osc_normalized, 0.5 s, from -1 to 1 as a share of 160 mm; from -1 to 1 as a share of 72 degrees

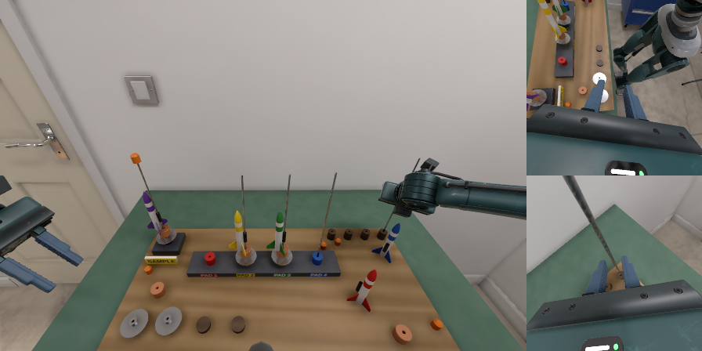R 568 -390 168, 61 -36 -71, -50 -86 0, 26. L 311 323 258, -18 -68 -71, -97 26 0, 34. Base. Head 0 35. Camera 117 -1 579, 82 -1 -57, -1 -100 0

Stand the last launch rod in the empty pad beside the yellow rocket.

[0.002, -0.002, -0.004, 0.000, 0.000, 0.000, 0.99, 0.000, 0.000, 0.000, 0.000, 0.000, 0.000, 0.37, 0.000, 0.000, 0.000, 0.000, 0.000]
